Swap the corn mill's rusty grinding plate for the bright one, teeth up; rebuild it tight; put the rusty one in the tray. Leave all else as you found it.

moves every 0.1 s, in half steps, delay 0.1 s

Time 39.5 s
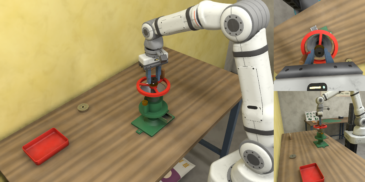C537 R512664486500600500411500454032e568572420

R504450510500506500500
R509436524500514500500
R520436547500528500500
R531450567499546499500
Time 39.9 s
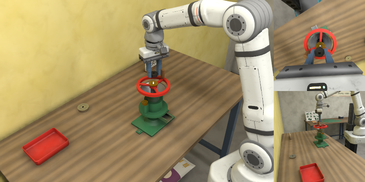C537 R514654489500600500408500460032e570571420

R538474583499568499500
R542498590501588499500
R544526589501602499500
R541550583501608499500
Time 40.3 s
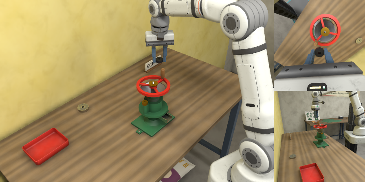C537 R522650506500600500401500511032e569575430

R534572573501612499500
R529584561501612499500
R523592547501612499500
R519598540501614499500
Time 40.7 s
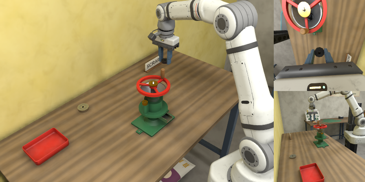C537 R528665520500600500437500578032e568582442

R514602531501614499500
R512604524501612499500
R510608519501612499500
R510612516501608499500
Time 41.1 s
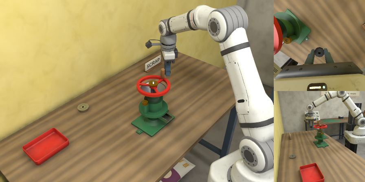C537 R531686526500600500511500599032e565589451

R505616511500590500500
R504616507500568500500
R503602503500540500500
R500584500500518500500
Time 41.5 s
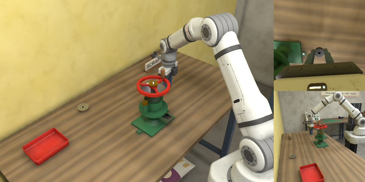C537 R532709529500600500564500577032e562599460

R500558500501506501500
R500538500
R501522499
R500514500
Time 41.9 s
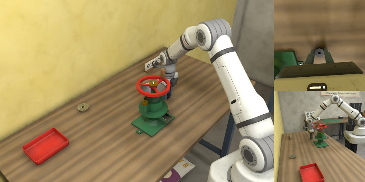C537 R532720529500600500567500574032e561603463

R500506500
hold
hold
R500502500
R500500500499500499510
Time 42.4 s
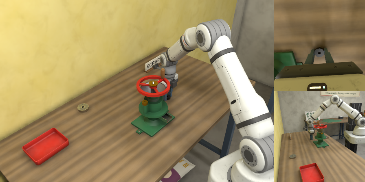C537 R532721529500600500567500574032e561603463

R500500500500500500509
hold
R500498500
R500494500
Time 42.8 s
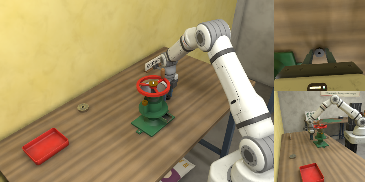C537 R532721529500600500568500574041e561603463

R499482501
R500464500
R499436499
R499412499499500499504
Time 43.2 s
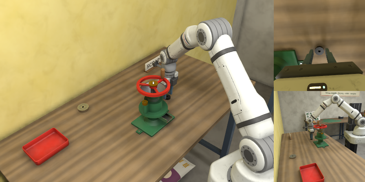C537 R532714529500600500567500574041e562600461

R496388496
R496374493500500500508
R492366486
R489366480500500500504
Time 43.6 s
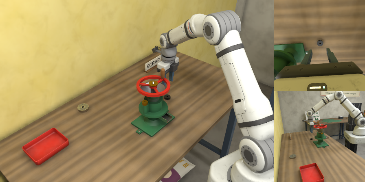C537 R532690527500600500568500574049e565589451

R486372471
R482374464499502499504
R477378453
R471386441
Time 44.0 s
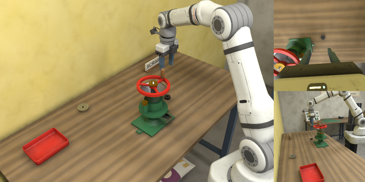C537 R528664520500600500568500573057e568581440

R465402426
R459422414500500500500
R455454404
R455482404500502500500
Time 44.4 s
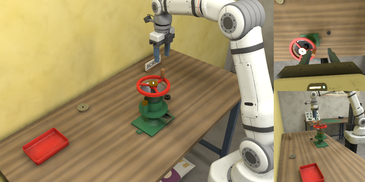C537 R520648503500600500568500573057e570574426

R459516412
R465540426
R476562449
R485570470
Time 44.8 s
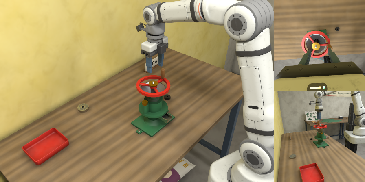C537 R513654488500600501569499572057e570571419

R496568487
R499556496
R500538500
R500524500
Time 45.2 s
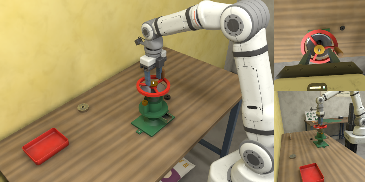C537 R512666486500600500569500572057e568572420

hold
R500502500
hold
hold
R500500500500500500460
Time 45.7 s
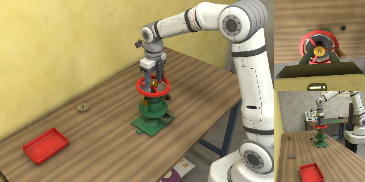C537 R512667486500600500569500572057e567572421

R500500500500500500460
R500500500500500500460
R500500500500500500460
R500500500500500500460
R500500500500500500490
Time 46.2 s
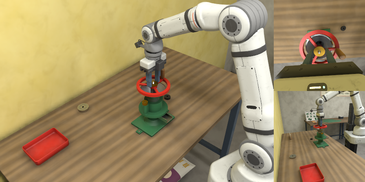C537 R512667486500600500569500572039e567572421

R500498500500500500490
R500492500500500500490
R500486500
R500476500
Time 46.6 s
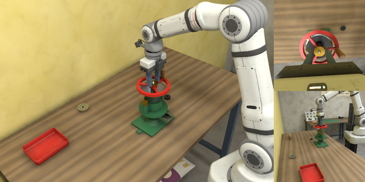C537 R512666486500600500569500572039e568572421

R497468500
R484458501
R466458502
R438472502
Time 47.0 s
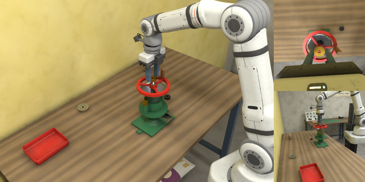C537 R508658486500600500569500572039e567572420

R416492503
R398522504
R392550504
R400576502
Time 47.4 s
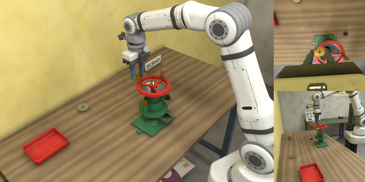C537 R490662487501600500569500572039e555578426

R412594501
R429610501
R443620502
R458624502
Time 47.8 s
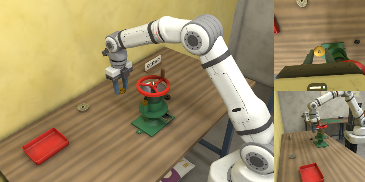C537 R475683487501600500569500572039e541590433

R470626501
R482624501
R487618501
R494598500
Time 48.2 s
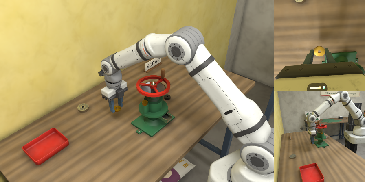C537 R470708487500600500569500572039e532601438

R499578499
R501552499
R503536500
R501520501
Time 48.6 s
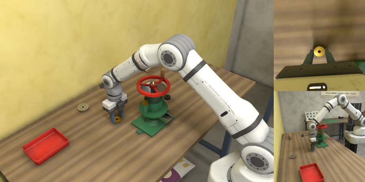C537 R470720487500600500569500573039e528607441

R500514500
hold
hold
R500502500
R500500500500500500513
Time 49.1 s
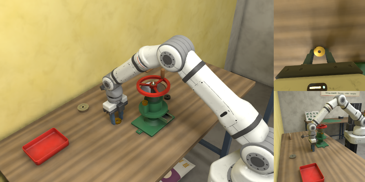C537 R470721487500600500569500573039e528607441

hold
hold
hold
hold
hold
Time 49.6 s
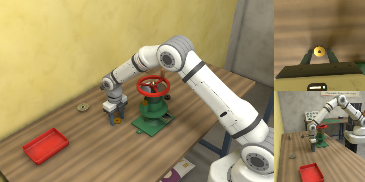C537 R470722487500600500569500573051e528607441

R500498500
R500484500
R500462500
R501432501
R504406501
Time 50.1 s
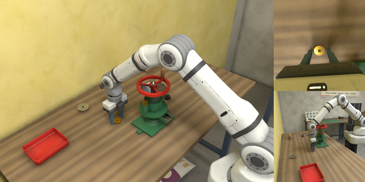C537 R470717487500600500569500573052e530604440

R511384503
R520370503
R531366506
R541368508499500499497
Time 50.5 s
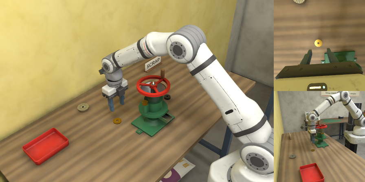C537 R473693488500600500569500573052e539592435

R554374510
R565380513
R578388514500500500500
R587396516500500500496
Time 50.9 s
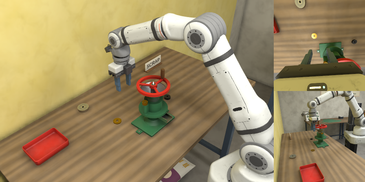C537 R484668490500600500569500573049e552582429

R599410519
R609424520
R613448522
R610472519
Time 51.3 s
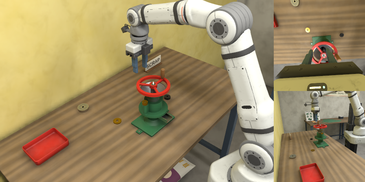C537 R505650494499600500569500573045e566574424

R590502516
R568526513
R538552508
R517566503
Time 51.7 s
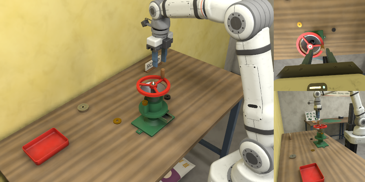C537 R522652497500600500569500573045e572572422

R504568501
R500558500
R500540500
R501524499
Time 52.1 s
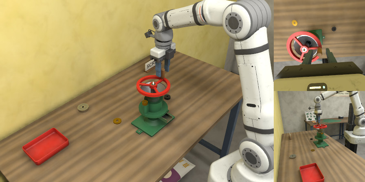C537 R523664497500600500569500573045e570573425

R500512500
hold
hold
hold
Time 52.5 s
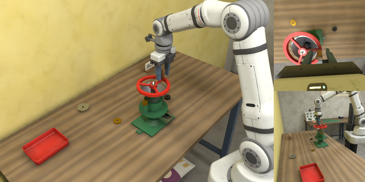C537 R523667497500600500569500573045e570573425

R500498500500500500460
R500498500500500500460
R500500500500500500460
R500500500500500500460
hold
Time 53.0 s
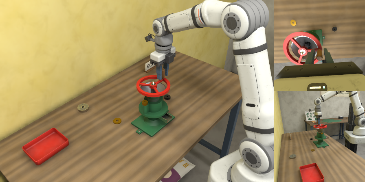C537 R523667497500600500569500573022e570573425

hold
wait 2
R500494500
R500482500
R499464499
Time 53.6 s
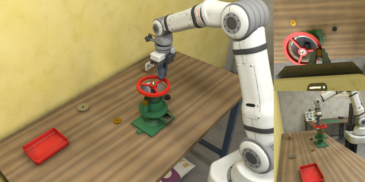C537 R523666497501600500569500573017e570573425

R499446499
R508438506
R524442513
R550458526
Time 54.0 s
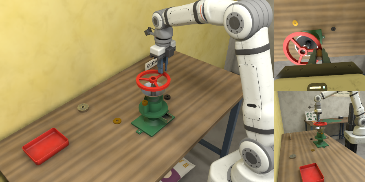C537 R524656498501600500569499573017e572572423

R578478541
R601502553
R609526559
R606552556
